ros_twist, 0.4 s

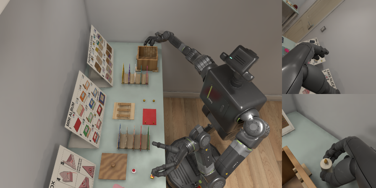R 85 -861 67, 62 5 -79, 9 -100 0, 23, tips 15 26 125, 24 64 126, 6 65 126, -10 40 66, -21 39 59. L 535 189 496, 90 -43 0, -43 -90 -5, 96, tips 15 12 123, 21 -106 124, 4 -106 125, -13 -107 122, -28 -104 102. Base. Camera 746 507 1393, -25 -56 -79, -92 40 1

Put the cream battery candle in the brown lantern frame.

right_twist: {linear: {x: 0.000, y: -0.002, z: 0.016}, angular: {x: 0.00, y: 0.00, z: 0.00}}
right_gripper: {position: 0.006}
right_thumb: {thumb_x: 0.002, thumb_y: 0.021, thumb_z: -0.008}
right_index: {index_x: 0.000, index_y: -0.013, index_z: -0.005}
right_middle: {middle_x: 0.000, middle_y: -0.011, middle_z: -0.003}
right_ring: {ring_x: 0.000, ring_y: -0.002, ring_z: -0.011}
right_little: {little_x: 0.002, little_y: 0.003, little_z: -0.014}
left_twist: {linear: {x: 0.000, y: 0.000, z: 0.000}, angular: {x: 0.00, y: 0.00, z: 0.00}}
left_gripper: {position: 0.096}
left_thumb: {thumb_x: 0.000, thumb_y: 0.000, thumb_z: 0.000}
left_index: {index_x: 0.000, index_y: 0.000, index_z: 0.000}
left_middle: {middle_x: 0.000, middle_y: 0.000, middle_z: 0.000}
left_ring: {ring_x: 0.000, ring_y: 0.000, ring_z: 0.000}
left_little: {little_x: 0.000, little_y: 0.000, little_z: 0.000}
cmd_vel: {linear: {x: 0.000, y: 0.000}, angular: {z: 0.000}}
